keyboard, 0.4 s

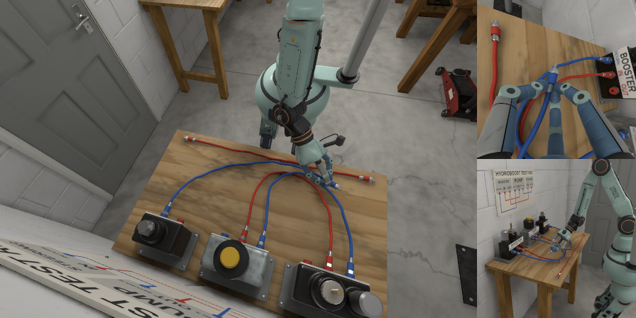R 215 652 282, 44 67 -59, -72 -13 -69, 6, tips 0 -23 146, 6 0 149, -4 0 148. Base. Camera 1631, -7 86 50, 100 8 0

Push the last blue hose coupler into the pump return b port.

> a64 r14 s10 k1 e16 z23 thumb 0 3 -2 index -3 -2 -5 middle 3 -3 -5
